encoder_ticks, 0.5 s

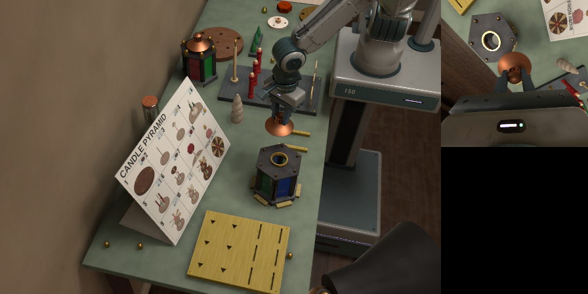R joints 2 30 -43 116 29 45 -32, 415 -264 227, -1 0 -100, -50 -87 0, 28. Torso joints 610. Base. Camera 1329 -210 1145, -63 -16 -76, -24 97 0
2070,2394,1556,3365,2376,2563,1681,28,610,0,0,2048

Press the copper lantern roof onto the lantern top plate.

2043,2487,1589,3240,2416,2606,1754,18,610,0,0,2048
